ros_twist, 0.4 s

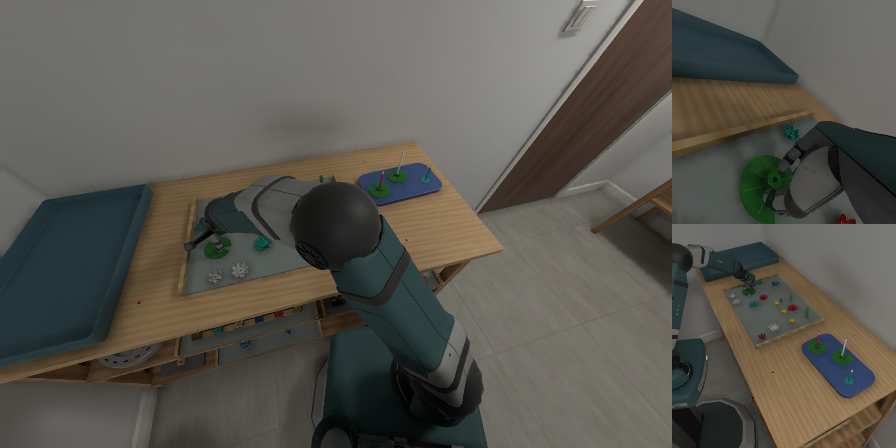R 344 586 29, -15 14 -98, 68 73 0, 16, tips 16 25 124, 16 69 125, 7 43 74. Camera 14 181 615, 60 6 -80, 10 -99 0

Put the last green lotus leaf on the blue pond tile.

twist: {linear: {x: -0.001, y: 0.001, z: -0.006}, angular: {x: 0.00, y: 0.00, z: 0.00}}
gripper: {position: 0.017}
thumb: {thumb_x: -0.002, thumb_y: -0.014, thumb_z: 0.002}
index: {index_x: -0.002, index_y: 0.012, index_z: 0.002}
middle: {middle_x: -0.002, middle_y: 0.000, middle_z: 0.003}
